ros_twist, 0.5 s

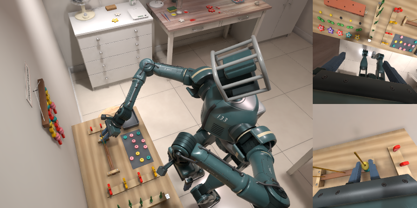R 635 -258 75, 71 -1 -71, -2 -100 -1, 22. L 416 206 369, 0 0 -100, 0 -100 0, 110. Base. Camera 633 484 1165, -27 -59 -76, -91 40 0

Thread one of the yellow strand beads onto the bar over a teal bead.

right_twist: {linear: {x: 0.000, y: 0.001, z: -0.038}, angular: {x: 0.00, y: 0.00, z: 0.00}}
right_gripper: {position: 0.037}
left_twist: {linear: {x: 0.000, y: 0.000, z: 0.000}, angular: {x: 0.00, y: 0.00, z: 0.00}}
left_gripper: {position: 0.110}
cmd_vel: {linear: {x: 0.000, y: 0.000}, angular: {z: 0.000}}
